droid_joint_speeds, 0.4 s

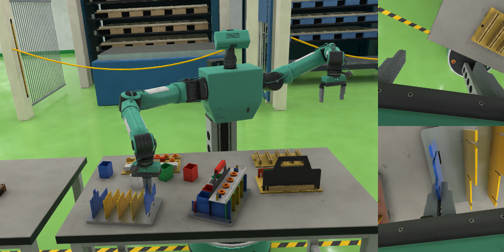R joints 99 61 -110 68 -80 80 27, 645 -579 115, -1 1 -100, -37 -93 -1, 3. L joints 15 109 2 125 115 -93 34, 377 437 312, 0 0 -100, 0 -100 0, 110. Torso joints 650. Base. Camera 1841 -678 815, -91 21 -34, 25 97 -5

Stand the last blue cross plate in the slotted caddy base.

[-0.04, -0.02, 0.00, -0.04, 0.01, -0.03, -0.03, 1.00, -0.01, 0.00, 0.01, 0.00, 0.00, 0.00, 0.00, 0.00, 0.000, 0.000, 0.000, 0.000]
